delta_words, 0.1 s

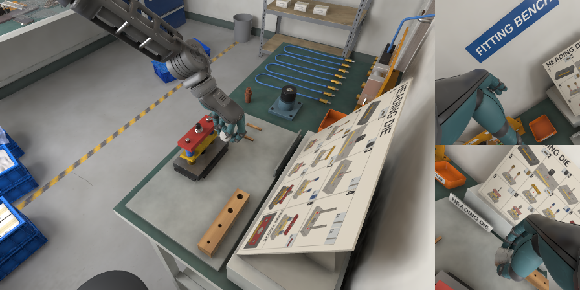R 14 494 492, -3 100 -4, 87 0 -49, 27, tips 15 24 124, 23 66 126, 6 66 125, -10 43 56. L 320 161 683, 0 100 0, -83 0 56, 96, tips 15 12 123, 21 -106 124, 4 -106 125, -13 -107 122. Camera 658, -2 74 67, 100 3 0

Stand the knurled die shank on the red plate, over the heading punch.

R left 25 up 31 away 17 tipnear 15 cw 1 tipleft 8 close 15t503523493i499486496m500490496r500500500 L right 0
